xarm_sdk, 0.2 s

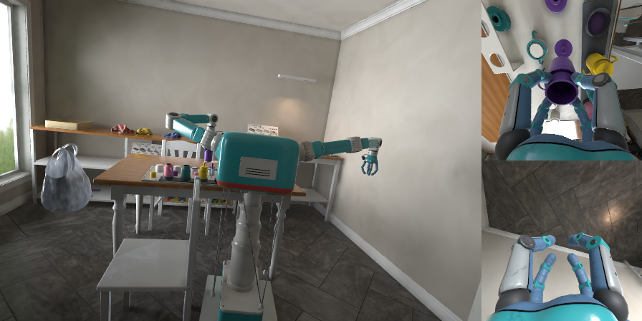R 306 -802 193, -1 1 -100, 95 -32 -1, 31, tips 0 -22 123, 22 0 123, 0 22 123, -22 0 123. L 411 313 222, 1 1 -100, -68 -73 -1, 42, tips 0 28 122, 28 0 123, 0 -27 122, -27 0 123. Base. Camera -1401 133 509, 98 -3 -19, -1 -99 12
right.set_servo_cartesian([305.8, -802.2, 193.1, -179.3, -0.2, 71.3])
right.set_gripper_position(210)
right.move_thumb(0.0, -22.3, 122.9)
right.move_index(21.8, 0.0, 122.9)
right.move_middle(0.0, 22.2, 123.2)
right.move_ring(-22.2, 0.0, 122.9)
left.set_servo_cartesian([411.3, 312.5, 222.4, -179.5, -0.1, -42.7])
left.set_gripper_position(281)
left.move_thumb(0.0, 27.6, 122.5)
left.move_index(27.8, 0.0, 122.6)
left.move_middle(0.0, -27.4, 122.4)
left.move_ring(-27.3, 0.0, 122.6)
base.move(0.0, 0.0, 0.0)

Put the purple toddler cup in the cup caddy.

right.set_servo_cartesian([306.0, -802.3, 192.8, -179.4, -0.3, 71.3])
right.move_middle(0.0, 21.5, 123.1)
right.move_ring(-21.5, 0.0, 122.8)
left.set_servo_cartesian([372.4, 272.1, 223.2, -180.0, -0.2, -43.2])
left.set_gripper_position(180)
left.move_thumb(0.0, 11.8, 115.7)
left.move_index(3.3, 0.0, 111.8)
left.move_middle(0.0, -3.9, 111.7)
left.move_ring(-2.9, 0.0, 111.8)
